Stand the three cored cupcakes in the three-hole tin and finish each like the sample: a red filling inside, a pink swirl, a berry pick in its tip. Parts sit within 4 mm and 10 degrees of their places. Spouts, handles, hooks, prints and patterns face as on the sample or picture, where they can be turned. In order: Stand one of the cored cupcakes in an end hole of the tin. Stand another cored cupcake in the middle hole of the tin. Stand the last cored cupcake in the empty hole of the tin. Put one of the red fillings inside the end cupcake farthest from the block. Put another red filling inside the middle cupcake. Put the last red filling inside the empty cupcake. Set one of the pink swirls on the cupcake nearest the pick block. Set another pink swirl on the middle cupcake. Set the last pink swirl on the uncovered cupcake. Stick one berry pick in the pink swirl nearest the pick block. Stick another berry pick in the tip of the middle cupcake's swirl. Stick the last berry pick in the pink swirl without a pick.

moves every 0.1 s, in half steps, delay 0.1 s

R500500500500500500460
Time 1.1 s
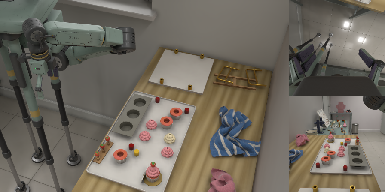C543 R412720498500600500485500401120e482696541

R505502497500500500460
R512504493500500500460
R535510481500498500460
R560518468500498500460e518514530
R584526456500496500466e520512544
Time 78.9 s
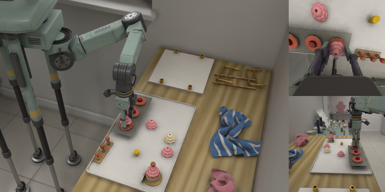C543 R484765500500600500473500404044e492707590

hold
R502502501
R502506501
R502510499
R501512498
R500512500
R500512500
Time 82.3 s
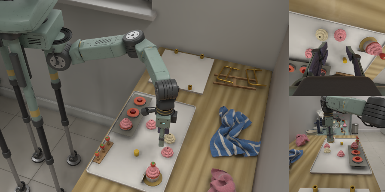C543 R522763472499600500484500401055e494712556

R511520493
hold
hold
hold
R500500500
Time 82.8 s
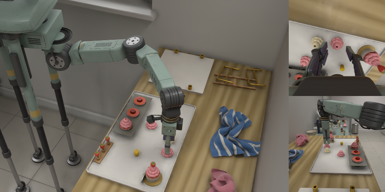C543 R526767469500600500485500401055e494715553

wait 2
R500508500
R501518498
R502530499
R502534499
R500536500
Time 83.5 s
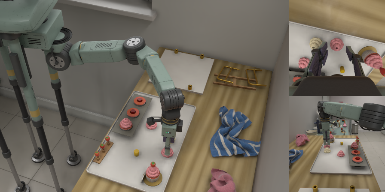C543 R526771469500600500485500401055e494717553

R500536500
R500526500
R499516502
hold
R500502500
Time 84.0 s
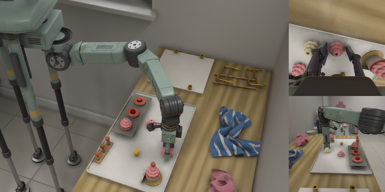C543 R526778469500600500485500401055e495720554

hold
R500500500500500500490
hold
hold
hold
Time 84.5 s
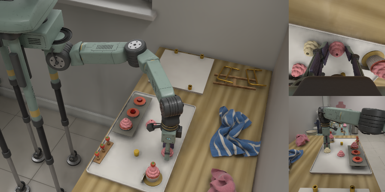C543 R526778469500600500485500401047e495720554

hold
hold
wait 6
R500492500
R500480500
R499458502
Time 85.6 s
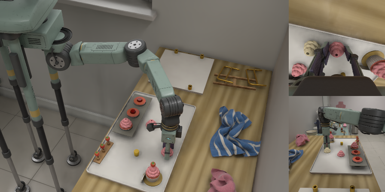C543 R526778469500600500485500401046e495720554

R494442507
R479438527500498500500
R462446551
R450460570502496501500
R440472580
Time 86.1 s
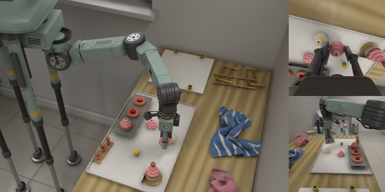C543 R523765474500600500486500401045e495713560

R435482585502496501500
R434488587499496502500e487476598
R434492589499496502500
R436496587501496502500
R434502589
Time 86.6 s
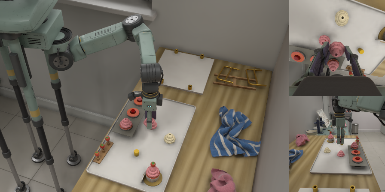C543 R507760495501600499489499401046e493707585

R437508585501498502500
R441516578501496502500
R449520564
R470520539
R487516517
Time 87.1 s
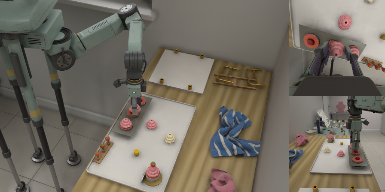C543 R493762516501600500492500400046e487706606

R497510503
R500506500
hold
hold
hold
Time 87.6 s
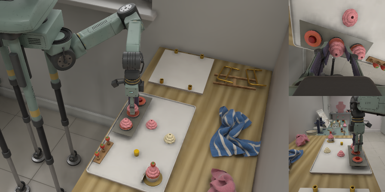C543 R491765518500600500492500400046e486707608

R500502500
R499506502
R499510502
R500514500
R500514500
R500512500
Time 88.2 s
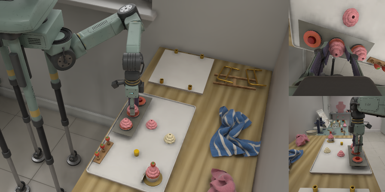C543 R491767518500600500492500400046e486708608

R502508501
R502506501
hold
hold
hold
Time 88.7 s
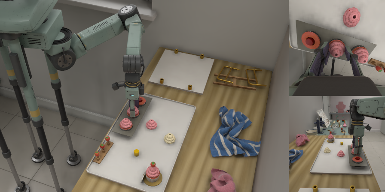C543 R491769518500600500492500400046e487709608

R500500500500500500510
hold
hold
hold
R500496500
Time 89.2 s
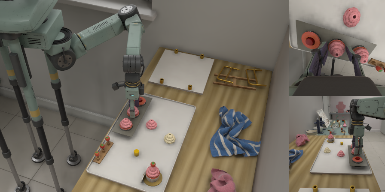C543 R491769518500600500492500400056e487709608

R500486500
R500470500500500500506
R500450500
R512446493500498500500
R535460481500496500500
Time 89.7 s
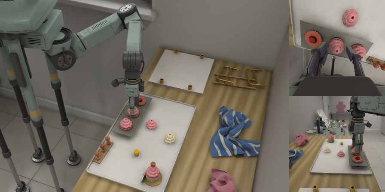C543 R491763518500600500492500400059e486706608

R558484465500496500500
R579506453500494500500
R579526453500492500500
R566544461
R540548477499496498500
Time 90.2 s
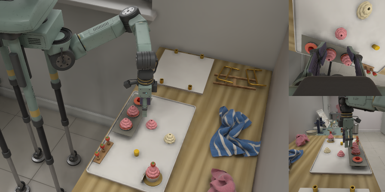C543 R506760509499600500497500400062e490706598

R520536489
R505520497
R500508500
hold
hold
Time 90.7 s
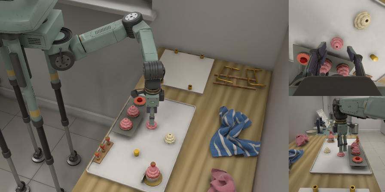C543 R511767506500600500499500400062e492710595

hold
hold
R500508500
R500518500
R500528500
R500534500
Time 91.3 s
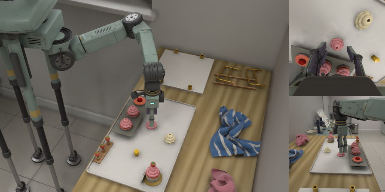C543 R511770506500600500499500400062e492711595

R500536500
R500534500500500500492
R500526500
R500514500
R500506500
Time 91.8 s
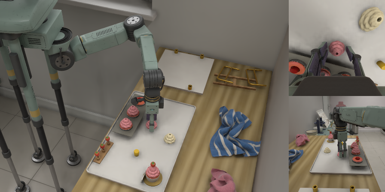C543 R511778506500600500499500400054e493715595

hold
hold
R500500500500500500492
hold
hold
hold
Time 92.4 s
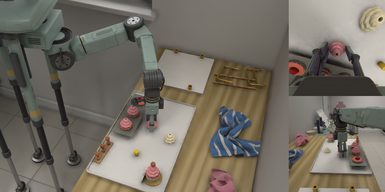C543 R511778506500600500499500400049e493716595

hold
hold
hold
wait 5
R500492500
R499480504
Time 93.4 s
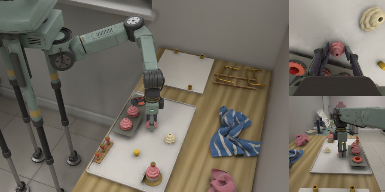C543 R511778506500600500499500400046e493716595

R493456515500496500500
R486438531500490500500
R477434556500482500500
R468446578500474500500e457460573
R460464590499470502500
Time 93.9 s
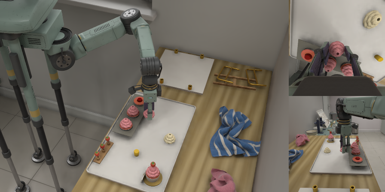C543 R508766514501600500507500400046e490710601

R457478596501470502500
R461496588501472502500
R467508574502476501500
R479516548499484502500
R491516522
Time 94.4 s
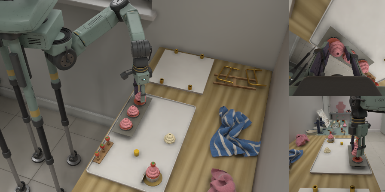C543 R499763536501600500531500405046e477705622

R498512506501498502500
hold
hold
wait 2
R500502500
R500506500
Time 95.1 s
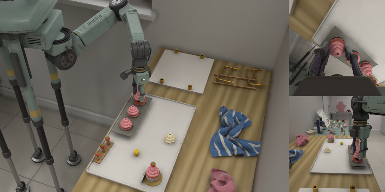C543 R498765537499600500532500405046e476706625

R498510499
R498512499
R500514500
R501512498
R501510498
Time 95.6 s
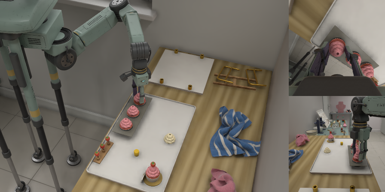C543 R498767537499600500532500405046e476707625

hold
R500502500
hold
hold
R499500502501500498509
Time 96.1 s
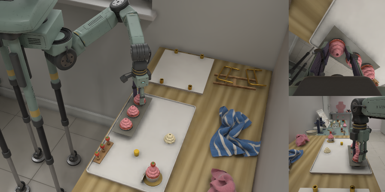C543 R498769537499600500532500405046e476708625

hold
R500500500
hold
R500496500
R500486500
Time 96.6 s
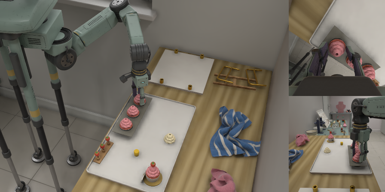C543 R498769537500600500532500405055e476707625

R500468500500500500477
R499446498
R491440483500496500500e504482487
R478454456500492500500e525498466
R463474428500490500500e538496443
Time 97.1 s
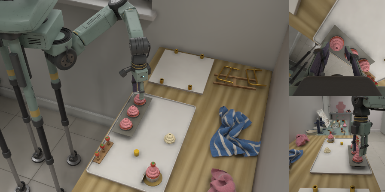C543 R497759536500600500533500406043e476704624

R452486408500488500500e541486425
R449490399500486500500e550496411
R448496397500484500500e548500404
R449502399499484502500e538496403
R447504398498486499500e537508396
